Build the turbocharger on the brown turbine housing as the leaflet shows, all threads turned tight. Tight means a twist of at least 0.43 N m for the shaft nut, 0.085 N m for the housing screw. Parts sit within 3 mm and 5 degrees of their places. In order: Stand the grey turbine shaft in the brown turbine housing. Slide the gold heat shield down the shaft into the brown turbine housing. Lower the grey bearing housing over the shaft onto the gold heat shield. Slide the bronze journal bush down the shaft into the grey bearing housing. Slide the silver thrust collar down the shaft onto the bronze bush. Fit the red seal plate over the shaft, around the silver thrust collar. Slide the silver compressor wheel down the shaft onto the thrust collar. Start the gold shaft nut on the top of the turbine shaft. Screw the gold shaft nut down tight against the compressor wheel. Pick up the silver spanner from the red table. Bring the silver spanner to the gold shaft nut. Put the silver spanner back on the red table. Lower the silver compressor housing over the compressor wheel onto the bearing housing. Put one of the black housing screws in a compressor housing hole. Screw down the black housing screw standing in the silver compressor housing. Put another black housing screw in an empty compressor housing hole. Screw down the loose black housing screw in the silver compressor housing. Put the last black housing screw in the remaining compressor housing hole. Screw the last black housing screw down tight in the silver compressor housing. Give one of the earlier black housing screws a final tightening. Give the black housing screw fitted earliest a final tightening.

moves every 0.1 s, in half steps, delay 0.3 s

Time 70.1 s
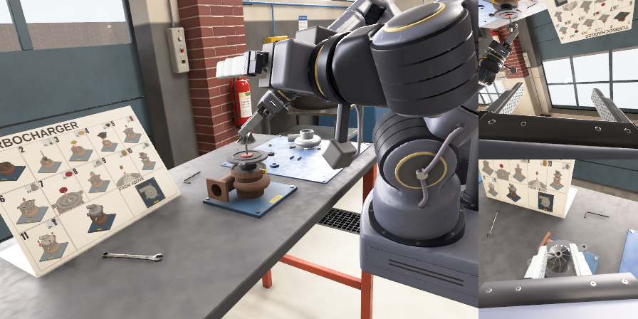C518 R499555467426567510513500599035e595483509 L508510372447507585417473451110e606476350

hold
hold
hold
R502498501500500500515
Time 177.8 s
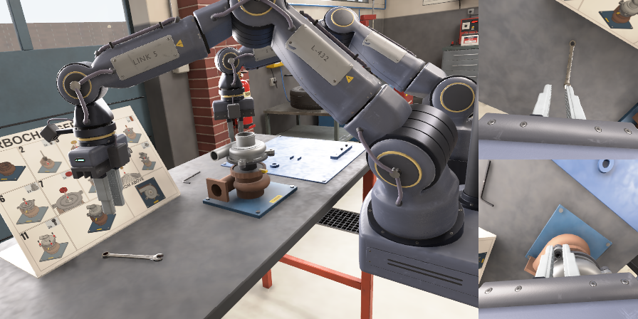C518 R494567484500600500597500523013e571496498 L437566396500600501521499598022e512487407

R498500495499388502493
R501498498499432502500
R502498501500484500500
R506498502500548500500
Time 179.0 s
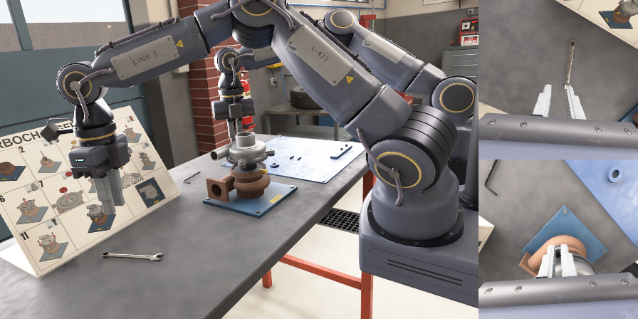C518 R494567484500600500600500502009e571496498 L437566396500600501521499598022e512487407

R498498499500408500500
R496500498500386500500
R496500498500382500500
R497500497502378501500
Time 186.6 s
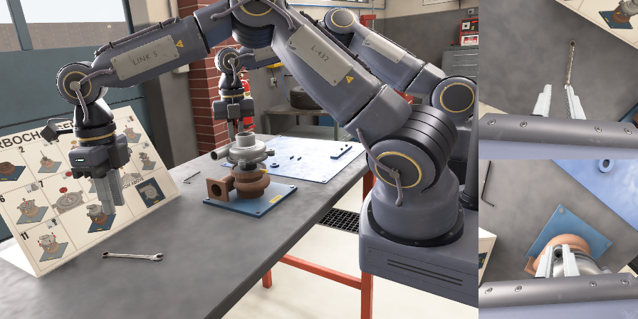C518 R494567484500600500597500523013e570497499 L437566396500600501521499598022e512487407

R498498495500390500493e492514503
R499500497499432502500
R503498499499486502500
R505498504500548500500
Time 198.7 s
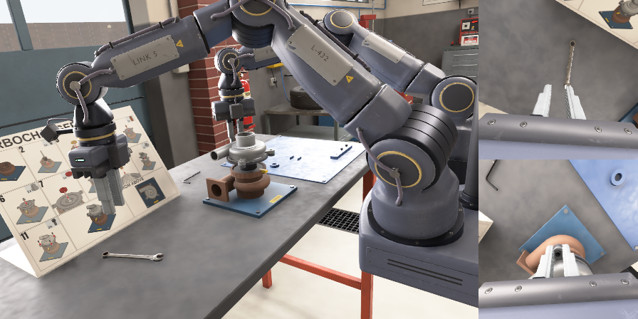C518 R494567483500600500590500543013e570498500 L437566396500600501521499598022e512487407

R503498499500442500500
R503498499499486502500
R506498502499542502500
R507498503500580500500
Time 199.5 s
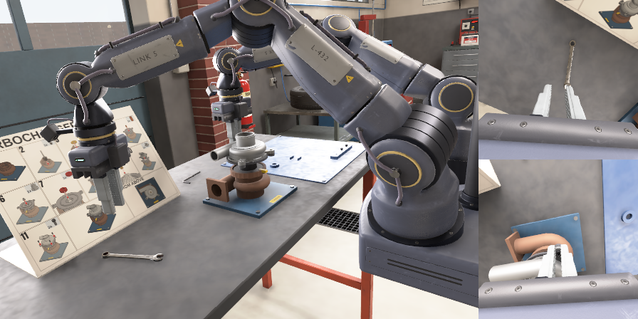C518 R493567483500600500581500558008e570499501 L437566396500600501521499598022e512487407

R506498500500558500505
R504498500500514500500
R502498501500462500500
R499498502500426500500
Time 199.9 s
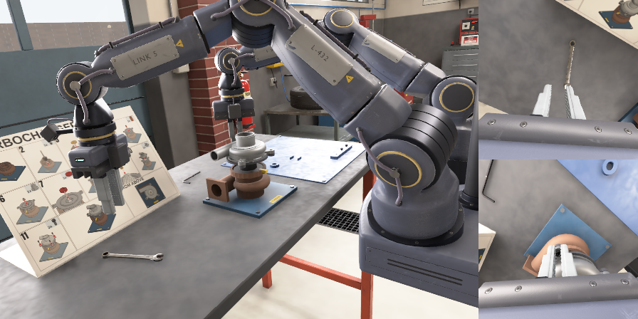C518 R494567483500600500600500500014e571496499 L437566396500600501521499598022e512487407

R498500499500408500500
R499500497500402500500
R499498497500404500500
R499498497500412500500
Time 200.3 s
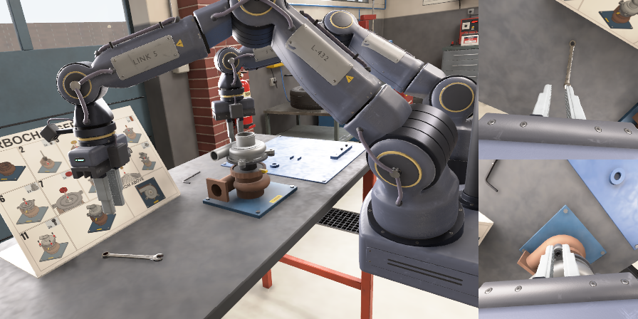C518 R494567483500600500591500541013e570498500 L437566396500600501521499598022e512487407

R501498498500442500500
hold
hold
hold
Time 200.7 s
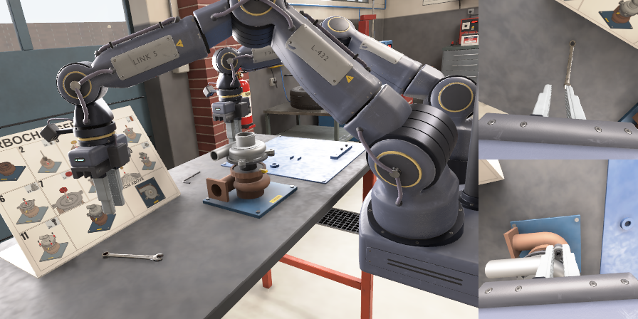C518 R493567483501600500554500584013e569501502 L437566396500600501521499598022e512487407

R504498500499504502487
R504498502499512502500
R504498502500542500500
R506500502500574500500e500486485
R506500502500592500500
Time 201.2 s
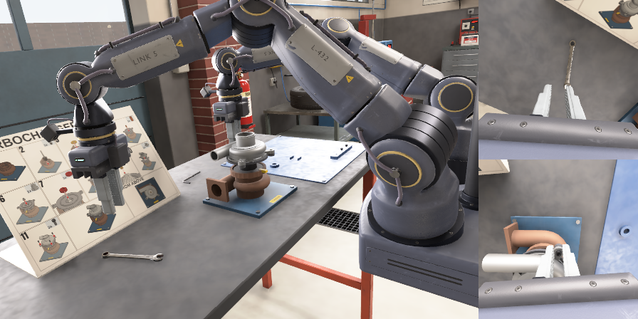C518 R493566483500600500554500584013e569501502 L437566396500600501521499598022e512487407

R507500503500596500500
R508500501500596500500
R508500501500588500500
R506500500500560500500
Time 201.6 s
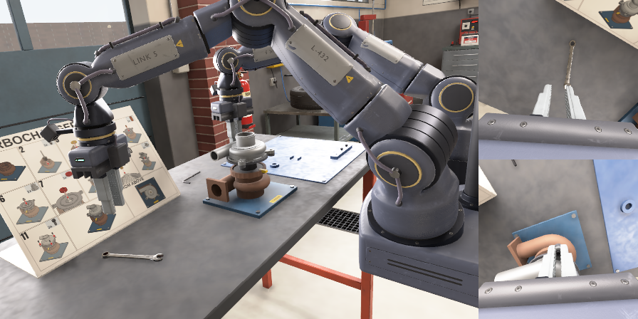C518 R494566483500600500588500547007e570498499 L437566396500600501521499598022e512487407

hold
R503500499500506500500
hold
R503500499500502500513
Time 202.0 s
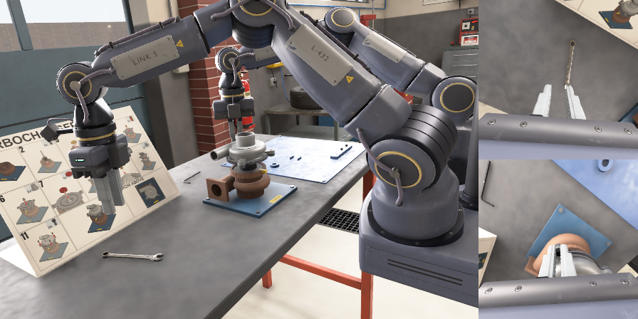C518 R494566483500600500600500499007e571495498 L437566396500600501521499598022e512487407

hold
hold
R503500499500502500500
hold
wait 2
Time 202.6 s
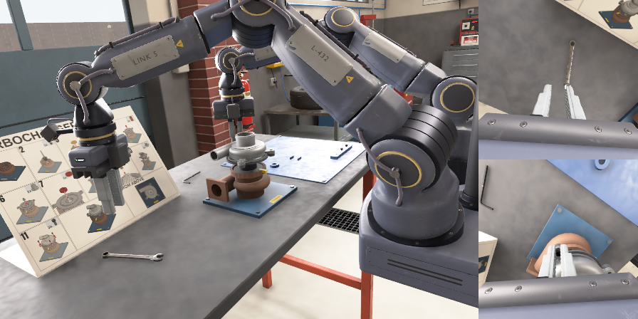C518 R494567483500600500600500498020e571496498 L437566396500600501521499598022e512487407

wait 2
R504470500
R507444503500498500500
R521430511500488500500
R540440523500476500500
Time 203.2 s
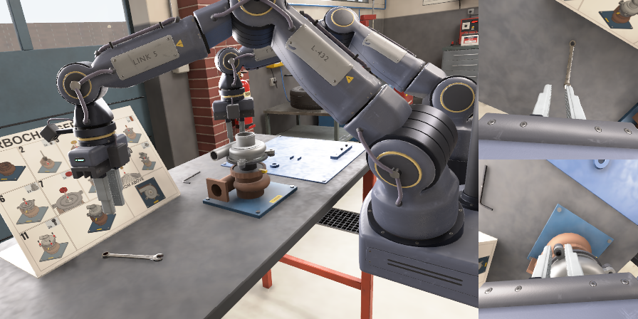C518 R494565483500600500600500498020e571495498 L437566396500600501521499598022e512487407

R565472540500460500500
R583508550500448500500
R593528556500440500500
R593530556500440500500
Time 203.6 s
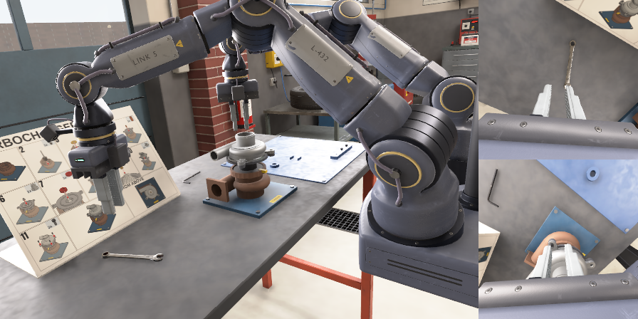C518 R501554487500600500599500513020e579489501 L437566396500600501521499598022e512487407

R592530556500440500500
R591528553500442500500
R592528554500442500500
R593530556500440500500
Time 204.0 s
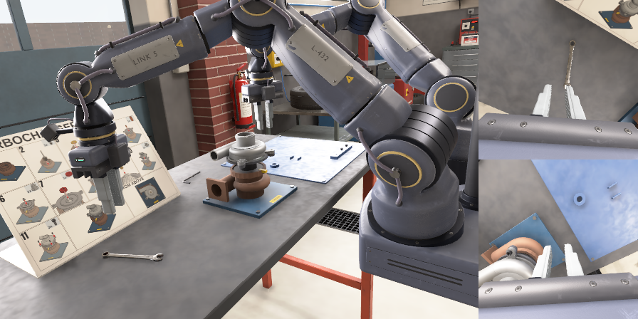C518 R520560499500600500585500553020e596485512 L437566396500600501521499598022e512487407

R592530556500440500500
R592530556501440498500
R592530554501440498500
R592530556500440500500
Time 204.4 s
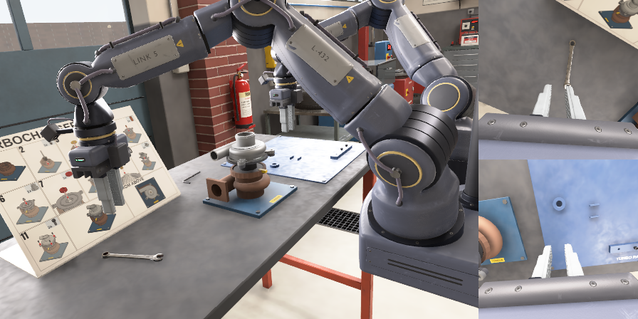C518 R538567510499600500556500583020e613483518 L437566396500600501521499598022e512487407

R590530555500442500500
R592530556500440500500
R592530554500440500500
R591530553500442500500
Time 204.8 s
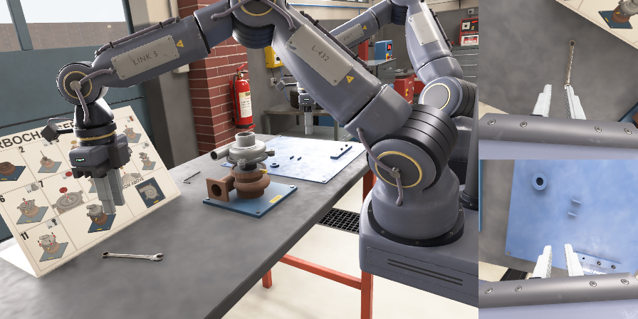C518 R556573522500600500518500598020e628482519 L437566396500600501521499598022e512487407

R585536551501444498500
R577542545501448498500
R552546531500464500500
R527546513500482500500
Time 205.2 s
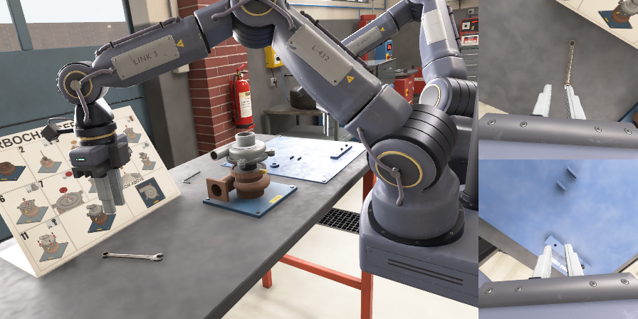C518 R574580533500600500477500597020e641482518 L437566396500600501521499598022e512487407

R507530503
R500510500
hold
hold
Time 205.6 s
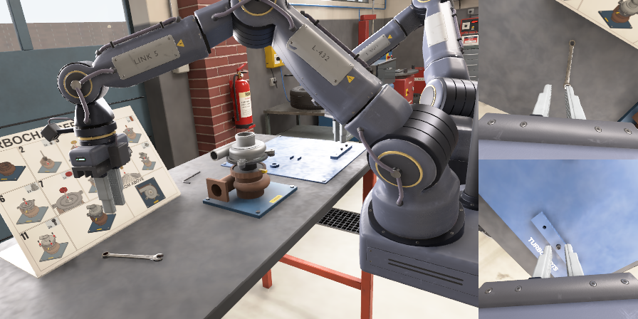C518 R581589537500600500461500592020e644485521 L437566396500600501521499598022e512487407

hold
hold
R501498498
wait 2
R501510498
R501520498
R501526498
R501520498
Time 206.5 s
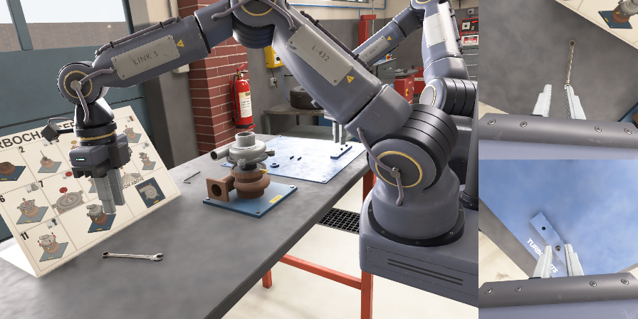C518 R581589537500600500461500592020e644486521 L437566396500600501521499598022e512487407

R502514496
R501506498
R501502498
hold
